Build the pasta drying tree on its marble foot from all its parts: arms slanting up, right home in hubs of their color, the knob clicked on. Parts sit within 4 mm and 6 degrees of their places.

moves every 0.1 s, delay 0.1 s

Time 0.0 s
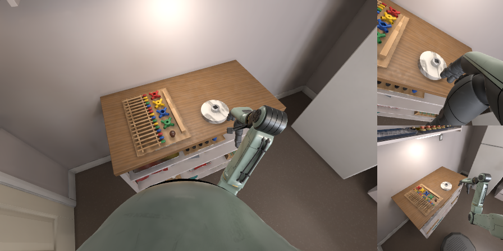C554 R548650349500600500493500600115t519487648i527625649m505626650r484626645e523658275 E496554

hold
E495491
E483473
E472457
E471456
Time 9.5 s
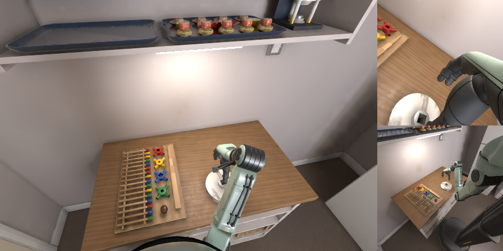C543 R537665352499600499488500599088t520501649i531607650m508611650r486548580e514666268 E489543

R514542498500509500500t500511500i500490500m500489500
R514545497501509499500t500511500i500495500m500489500
R512542497501508499500t500503500i500496500m500495500
R508537498501506499500t500503500m500496500
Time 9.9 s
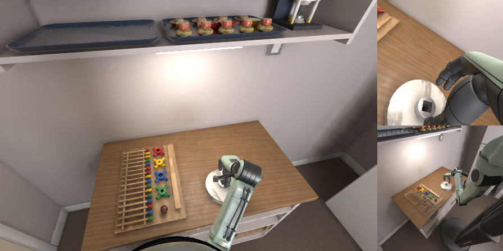C543 R543682351499600499500501600066t520513649i531599650m508599650r486548580e509668260 E489543

R505530499m500499500
R501525499t500510499i500495499m500495499r500500498
R500515500t500501500i500499500m500499500r501500500
Rt500499500i500501500r500500501
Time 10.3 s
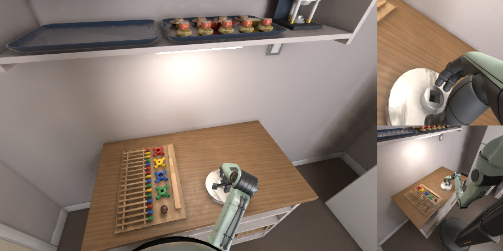C543 R544695350500600500504500600057t520519648i531594650m508595649r487548579e505670253 E489543

Rr500500501
Rm500501500
hold
R500499507
R500500515
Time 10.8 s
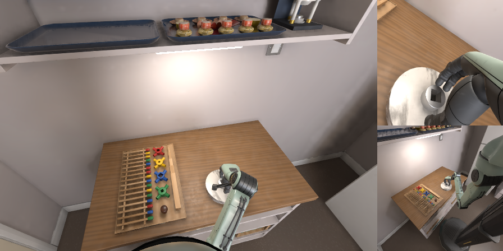C543 R544695350500600500504500600062t520516649i531596650m508597650r487548580e505670253 E489543

R499506512
R500513505499501500500
R500514500
R500511499
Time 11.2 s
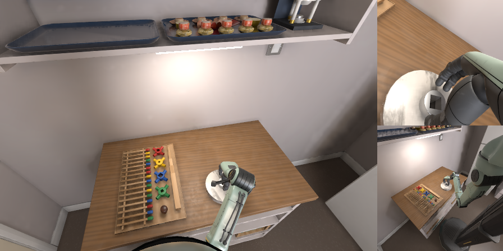C543 R544699355500600499504501600062t520516649i531597650m508597650r487548580e506670255 E489543

R500508500
R500505500
hold
R500501500
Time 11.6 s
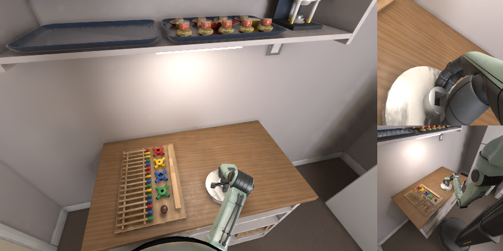C543 R544701355500600499504501600062t520516649i531596650m508596650r487548580e506670255 E489543

Rt500501500i500499500m500499500
Rt500505500i500496500m500496500
Ri500495500m500495500
Rt500505500i500495500
Rt500499500i500495500m500496500
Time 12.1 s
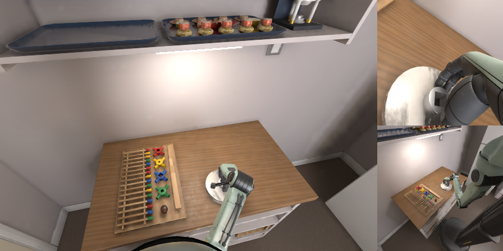C543 R544701355500600500505500600055t520518649i531594650m508592650r487548580e506670254 E489543

Rt500499500i500495500m500496500
Ri500495500m500496500
Ri500495500m500496500
Ri500495500m500496500
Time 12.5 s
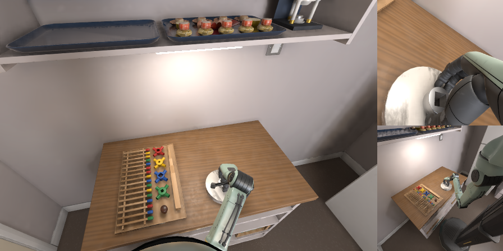C543 R544701355500600500505500600052t519517649i531589650m508587650r487548580e506670254 E489543

Ri500495500m500496500
Ri500495500m500496500
Ri500495500m501500500
Ri500494500m500501500
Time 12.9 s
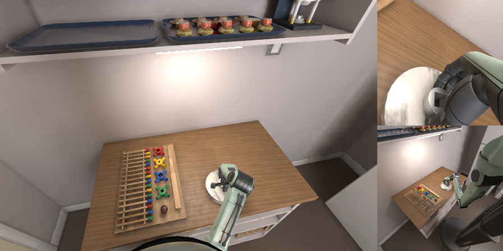C543 R544701355500600500505500600048t519517649i531584650m508584650r487548580e506670254 E489543

Ri500494500
Rt501512499i499495499m500495499r500500499
Rt502525496i498489497m500489497r500500497
Rt503537492i497484495m499484495r500500496
Rt503537491i498483495
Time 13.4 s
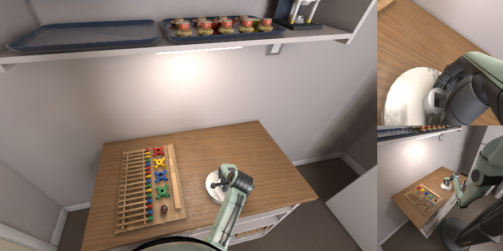C543 R544701355500600500505500600044t519519649i531582650m508582649r487549577e506670254 E489543

Rt503538490i498481494m499484494r500500497
R500501500500500500500r500500497
Rr500500497
Rr500501497
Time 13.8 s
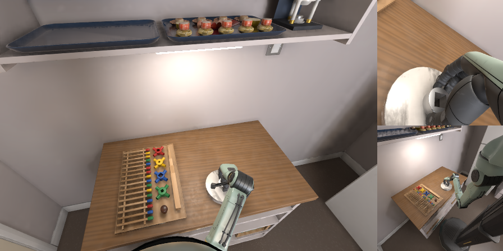C543 R544701355500600500504500600043t519520649i531582650m507582649r487549573e505670254 E489543

R501501505500499500500t504537491r500501497
R502501511500498500500
R503501520500496500500r500501497
R505501530501495500500t503539490i497484495m500487495
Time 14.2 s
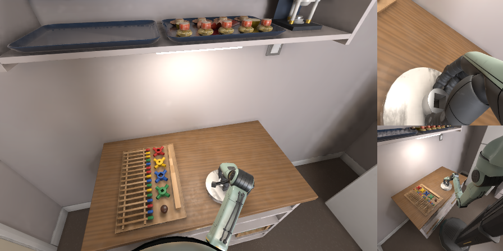C543 R545702359500600498501502600043t520514649i531577649m507576648r487550570e508669259 E489543

R506501538502494500500i498487496m500490496r500501498
R507501544502494499500r500502499
R507501545502494499500
R507500545503493500500
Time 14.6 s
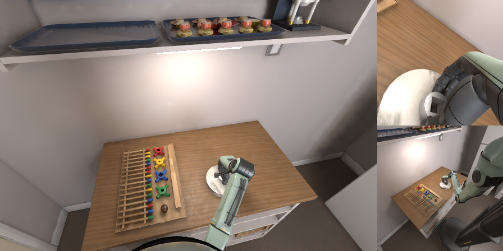C543 R547702371500600497492503600043t524508649i530572648m507569645r487552568e514665272 E489543

R507500544503493500500
R507500543504494500500
R507500541504494500500t497550490
R506500538503494499500
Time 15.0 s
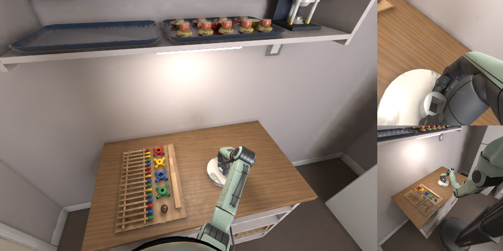C543 R549702384499600497484503599043t527507649i530571647m507568645r487552568e518661281 E489543

R505500532503495499500
R504500526
R503500521503498500500
R503501518t497541494i499494498
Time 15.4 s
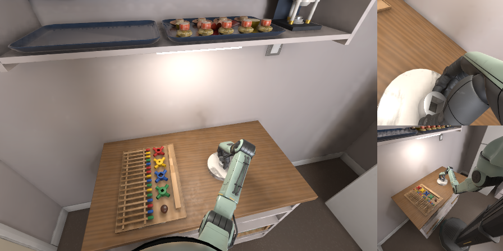C543 R550702392500600497478502598043t528508649i530572648m507568645r487552568e523655290 E489543

R502501511503501500500t498518499i500497499m500499500
R501500505503503499500t499500500i500501500m500501500
R500501502502503499500t500499500
hold
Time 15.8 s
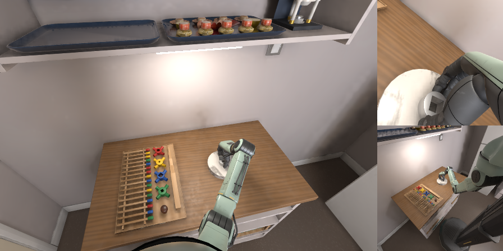C543 R550701392500600499481501598046t528506649i530573648m507569645r487552568e522655288 E489543

Rt500501500i500501500m500501500
Rt500499500i500503500m500503500
Rt499498500i500509501m500509502r500499502
Rt495500500i500517502m500519504r500497507
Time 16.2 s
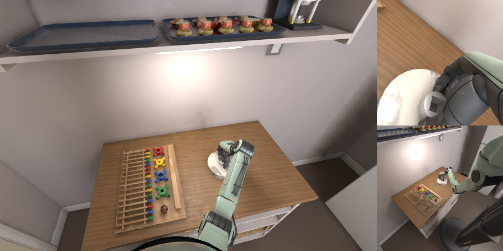C543 R550702392500600500482500598052t528504649i530577648m507573645r487552568e521656288 E489543

Rt493502500i501518502m501521504r500497508
R500500500t494504500i501516501m501516502r500498508
R500497500t495505500i500512501r500499505e501496501
R500491500t497506500i500504500m500501500r500500504e501490501
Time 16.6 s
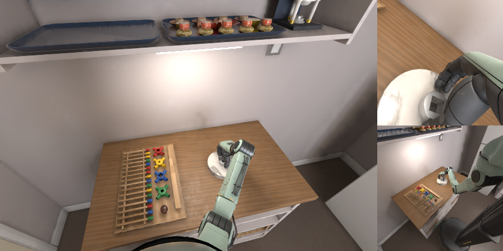C543 R550702392500600500482500598071t520506649i531597650m508595649r487548578e521656288 E489543

R500483501t499511500i500494500m500496500r500500501e501483501
R500476501t501521499i499487499m500491499r500500497e501479501
R500472501t502532497i499484498m500487497e501478502
R500477500t500500501i500506500m500506501r500500501e501479501
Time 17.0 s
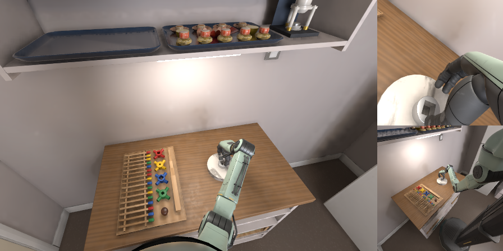C543 R550700392500600500482500598040t520526648i530585649m508586648r487548577e521656288 E489543

R500480500t499489501r500500503e500480500
R500481500e500480500
R500481500e500480500
R500481500e500480500
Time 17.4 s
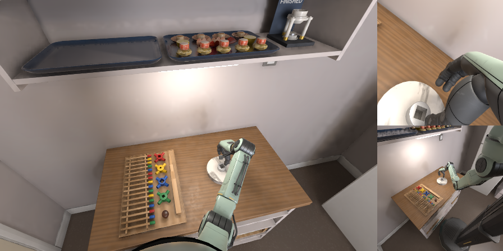C543 R550700392500600500482500598061t519516649i531597650m508596650r487548579e521656288 E489543

R500482500e500480500
R500487500e500481499
hold
hold
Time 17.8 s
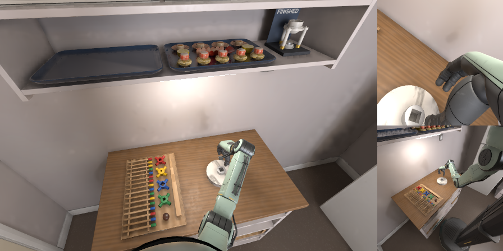C543 R550702392500600500482500598062t519515649i531597650m508596650r487548579e521657288 E489543

hold
R500498500
hold
R499498500
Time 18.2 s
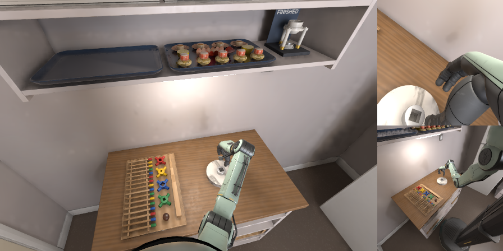C543 R550701392500600500482500598062t519515649i531597650m508596650r487548579e521656288 E489543

R499493500
R500486500
R498479499500498500500
R493477496499496500500t500503500i500498500m500498500
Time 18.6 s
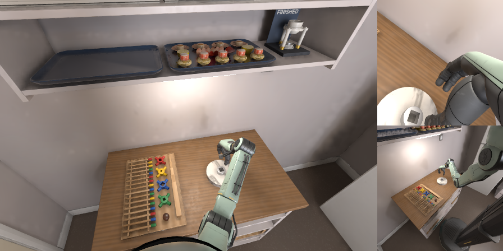C543 R550696392500600500481500598062t519515649i531597650m508596650r487548580e522655288 E489543

R482488490498489500500t500507500i500495500m500494500
R471502484497482500500t500510500i500492500m500491500
R463512478496477500500t500511500i500490500m500490500
R459516476496474500500t500503500i500495500m500495500
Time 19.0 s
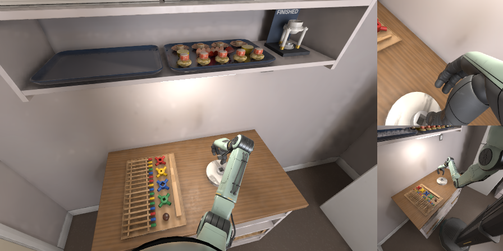C543 R540694387501600497462503592047t519523649i531590650m508589650r487548580e520656288 E489543

R456517474497472500500t500503500i500496500m500496500
R455516472497472501500t500499500i500501500m500499500
R456516470497472502500t501508499i500496500m500495499r500500499
R457517471497471502500t500501500i500499500m500499500r500500501
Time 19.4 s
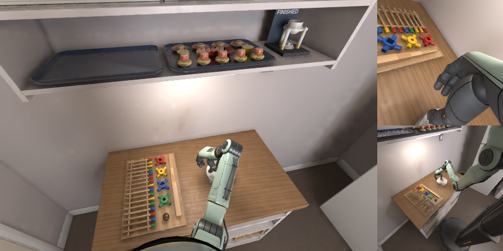C543 R521701375504600494427507568039t519527649i531586650m508584650r487548579e514660283 E489543

R457518470498471502500t500502500m500498500r500500501
R457519470499472502500t500499500i500499500m500501500
R458519469499472503500
R459516468498472504500
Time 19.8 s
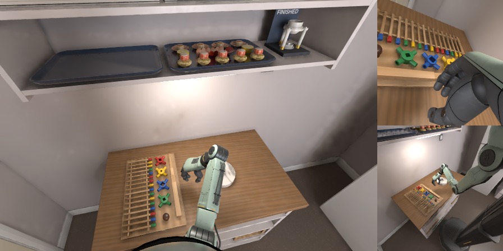C543 R502709361505600494405506531034t520530648i530584650m508582650r487548580e508663279 E489543

R464512469498474503500
R470509472497476503500
R477511476497480503500
R483514481497484503500
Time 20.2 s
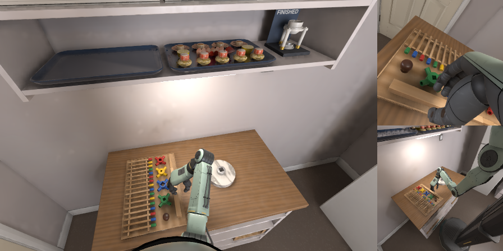C543 R486715347503600493401502489034t520530648i530583650m508583650r487548580e502665275 E489543

R490519489498490502500
R496520496499496501500
R499513499
hold
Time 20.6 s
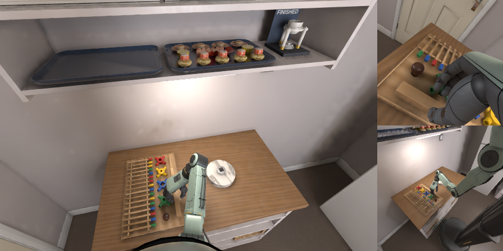C543 R484722344502600491402500480034t520530648i530583650m508583650r487548580e501665275 E489543

hold
hold
R497501508
R495504514
R496509510500499500500
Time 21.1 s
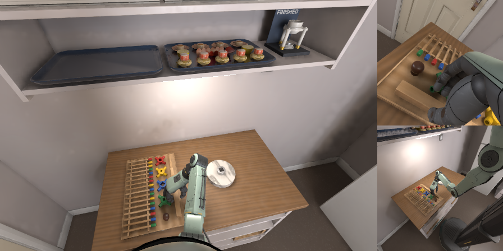C543 R483722346502600491402500480034t520530648i530583650m508583650r487548580e501664277 E489543

R499514503
R500514500501500500500
R500512499t500501500i500499500m500499500
R500510499t500504500i500496500m500496500
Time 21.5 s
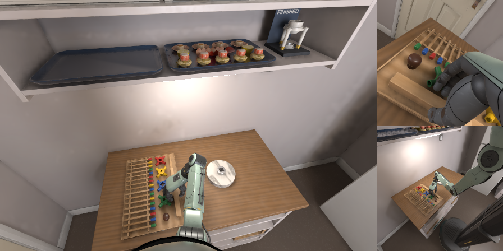C543 R482728348502600491402500479034t520530648i530583650m508583650r487548580e501663280 E489543

R500508500i500496500m500496500
R500504501t500503500i500496500m500496500
R500502500t500503500i500496500m500496500
Ri500496500m500496500
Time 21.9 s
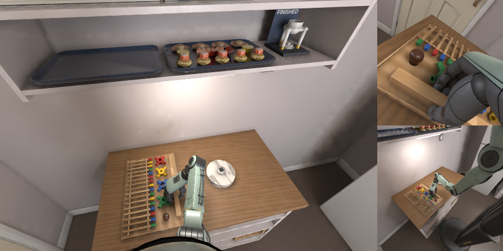C543 R482731348502600492402500479025t520534648i530578650m508578650r487548580e501663280 E489543

Rt499498500i500495500m500501500
Rt500506499i500498499m500498499r500500499
Rt502519494i499493497m499492496r500500497
R500499500t503531489i498487495m499486494r500500496
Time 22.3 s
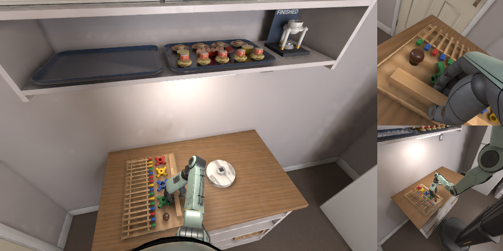C543 R482731348502600492402500479023t520534648i531576650m508576649r487548580e501663280 E489543

R500493500t503532488i498485495m499485494r500500496
R500486500i498484495r500500496
R501481501500501499500r500500497
R502479503502502498500r500500497
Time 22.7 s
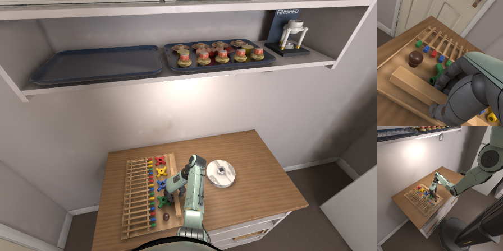C543 R482727348502600492402500479020t520537648i531576649m508576649r487549574e501663279 E489543

R506481509505506494500r500501497
R511486516508510490500
R516490521512513487500r500501497
R519492523515516485500
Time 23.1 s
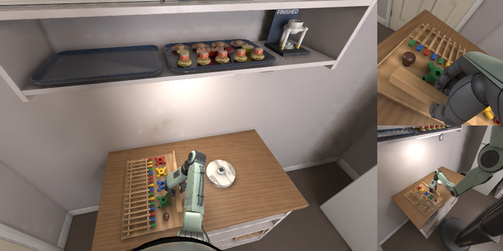C543 R485720353510599498401510489020t520537648i531576650m508576649r487549571e501664277 E489543

R520492523516517484500m499484493r500501497
R521492523516517484500
R521491522517517485500
R522490520518516485500
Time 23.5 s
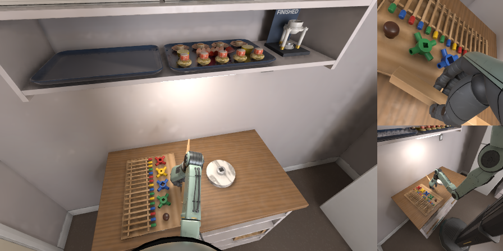C543 R497716365538591516409534523020t520537648i531575650m508576649r487551568e498667269 E489543

R523489519519516485500
R523488518520516485500
R524486517520515486500
R525484516521514486500
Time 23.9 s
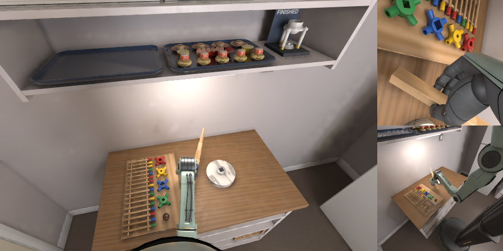C543 R507711373559577525425542551020t520537648i531575650m508576649r487551568e497669263 E489543

R526484514522513486500
R527484513523512486500
R528486512522510487500
R528488510521508488500
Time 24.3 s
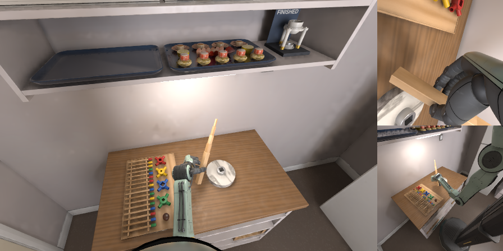C543 R521702381580550532449532580020t520537648i531576650m508576649r487551568e496670255 E489543

R528488508520506489500
R527488507518504490500
R527489507516503490500
R527490507515503491500
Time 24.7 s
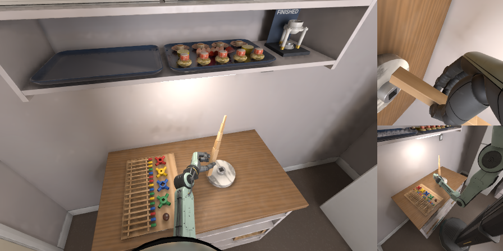C543 R534696384590527535460514591020t520537648i531576650m508576649r487551568e497670252 E489543

R527491506513502492500
R523496505510501494500
R518503503507501496500
R511511502504500497500
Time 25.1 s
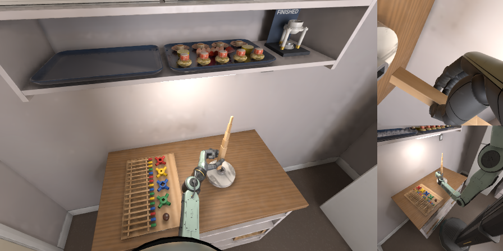C543 R544692387592513536463502593020t520537648i531576650m508576649r487551568e498670253 E489543

R505514501
R502508500
hold
hold
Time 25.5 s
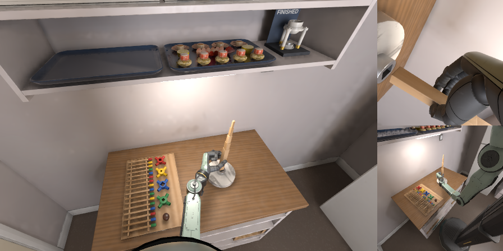C543 R548696387593509536464500593020t520537648i531576650m508576649r487551568e498670254 E489543

R497505502498501493500
R495509504496501486500
R496509503497501490500
R498506501
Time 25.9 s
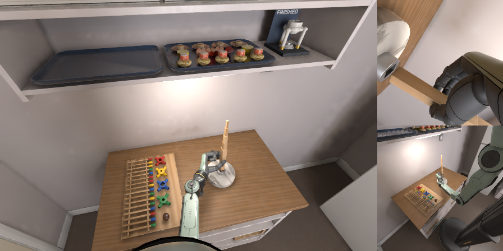C543 R546698388594499535465508593020t520537648i531576650m508576649r487551568e498670258 E489543

R498503500
R498501500
R498500501
R498500501
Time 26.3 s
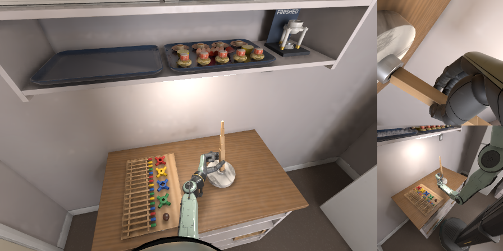C543 R545700389594498535466508594020t520537648i531576650m508576649r487551568e498669259 E489543

R500501500501499502500
R503502498502499504500
R505503497502500505500
R506504497502500505500
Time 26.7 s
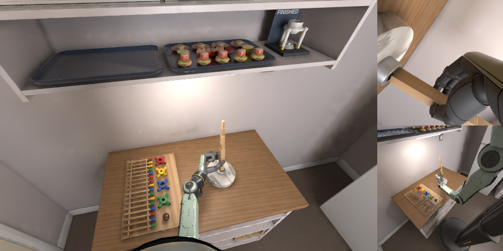C543 R546700389594501535465505593020t519537648i531575650m507575649r487551568e498670258 E489543

R504504498501500504500
hold
hold
R500499499
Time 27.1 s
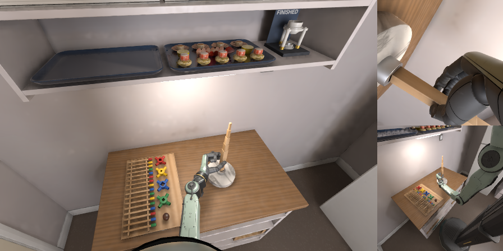C543 R547700388593504535465502593020t519537648i531575650m507575649r487551568e498670257 E489543

R500494499
R500493500
hold
hold
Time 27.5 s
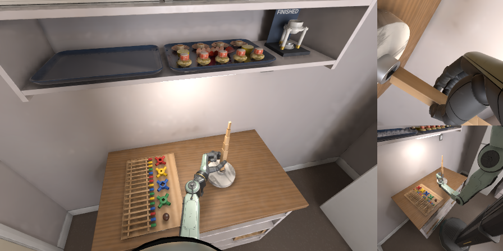C543 R547698388593505535465502593020t520537648i531575650m508575649r487551568e498670256 E489543

hold
R503500501497500502500
R505499503494500505500
R505498504493499506500
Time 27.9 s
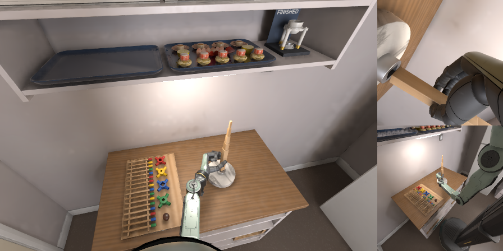C543 R548698388593508535465505593020t520537648i531575650m508575649r487551568e498670256 E489543

R503499503494499505500t504530489i497484494r500501500
R501501502
R500503501
R500503501
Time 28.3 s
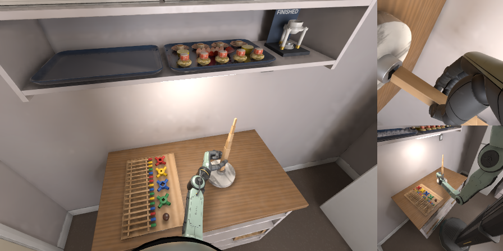C543 R549699389592515535463509593020t520536648i530576650m507575649r487551567e499670257 E489543

R501501502
R502500503
R501501502
R500503499502500499500
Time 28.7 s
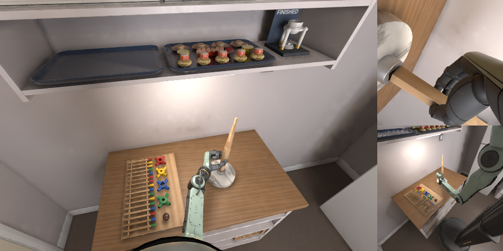C543 R550700390592515535463509593020t520536648i530575649m507575649r487552567e499669258 E489543

R498504496504500498500
R497505494505500498500
R497506494505499498500
R498505497503499499500
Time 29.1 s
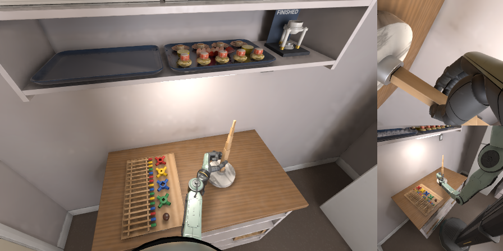C543 R549700389593510536463503593020t519536648i529575649m507575649r487552567e499670257 E489543

hold
R500504500
hold
R500502500
R500497500
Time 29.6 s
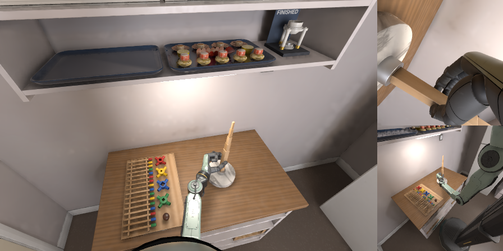C543 R549700388593509537463502593020t519536648i529575649m507575649r487552567e499670257 E489543

R500493500
hold
hold
hold
